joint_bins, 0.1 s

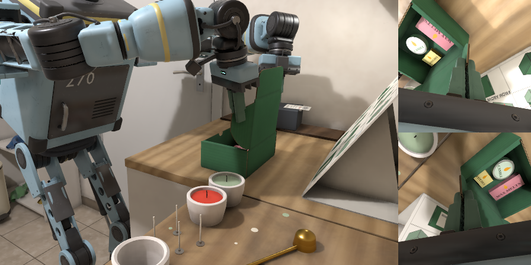R joints 111 7 -74 61 85 -89 -12, 608 6 1014, 6 23 -97, -91 41 5, 2. L joints 105 43 -68 82 88 -93 -18, 594 256 1014, 10 -23 -97, 83 56 -5, 2. Torso joints 432. Base. Camera 926 -591 1185, -55 78 -30, 81 58 1

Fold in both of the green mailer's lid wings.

128 127 126 135 123 127 167 9 128 128 128 136 123 127 165 9 128 128 128 128
